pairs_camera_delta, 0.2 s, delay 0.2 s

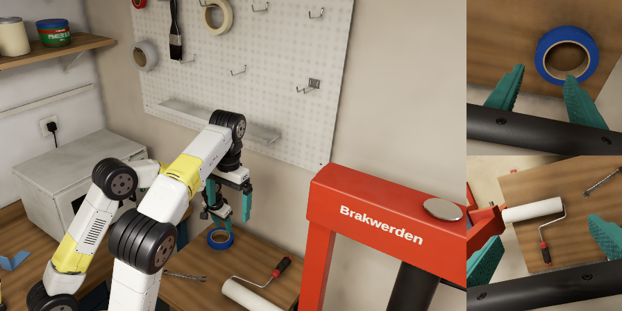R -14 151 1044, 0 86 50, -80 -30 51, 110. L -38 284 1467, 19 71 68, -76 -33 56, 52. Camera 1100, 0 -86 -51

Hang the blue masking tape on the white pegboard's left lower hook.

R: position x=+0 y=+0 z=+0 | L: position x=+21 y=+46 z=+37 rotation rx=+2.0 ry=+1.3 rz=-1.2
